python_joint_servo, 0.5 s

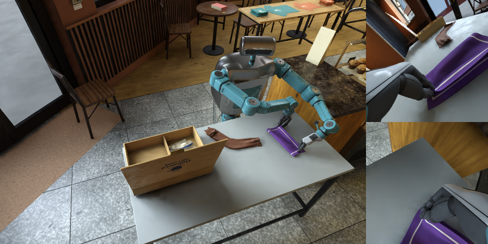R joints 93 -15 -93 72 81 -78 -2, 405 142 22, 0 -47 -88, 0 88 -47, 0, tips 15 40 125, 20 51 126, 2 48 126. L joints 85 24 -74 45 117 -73 -73, 628 142 22, -8 -15 -99, -11 98 -14, 0, tips 13 -40 125, 23 -47 125, 3 -51 126. Torso joints 197. Base. Camera 1232 -857 1162, -68 22 -70, 32 95 -2
right.servo_j([1.625, -0.261, -1.619, 1.263, 1.414, -1.361, -0.038])
right.gripper.move(0.000)
right.move_thumb(0.015, 0.040, 0.125)
right.move_index(0.020, 0.051, 0.126)
right.move_middle(0.002, 0.048, 0.126)
left.servo_j([1.490, 0.423, -1.287, 0.779, 2.047, -1.268, -1.271])
left.gripper.move(0.000)
left.move_thumb(0.013, -0.040, 0.125)
left.move_index(0.023, -0.047, 0.125)
left.move_middle(0.003, -0.051, 0.126)
torso.move(0.197)
base.move(0.000, 0.000, 0.000)

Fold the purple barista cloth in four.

right.servo_j([1.623, -0.264, -1.619, 1.258, 1.416, -1.361, -0.039])
right.move_thumb(0.017, 0.062, 0.116)
right.move_index(0.019, 0.035, 0.119)
right.move_middle(0.004, 0.040, 0.121)
left.servo_j([1.492, 0.422, -1.278, 0.746, 2.053, -1.292, -1.294])
left.move_thumb(0.017, -0.064, 0.116)
left.move_index(0.019, -0.034, 0.118)
left.move_middle(0.004, -0.044, 0.122)
